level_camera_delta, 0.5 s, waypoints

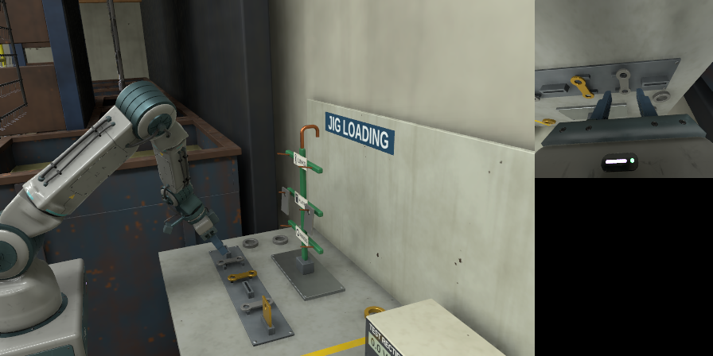R -166 567 1143, 46 88 16, -34 0 94, 44. Base. Camera 639, -1 30 95, 100 5 0

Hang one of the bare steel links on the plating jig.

R523549510500500500493 B500500500
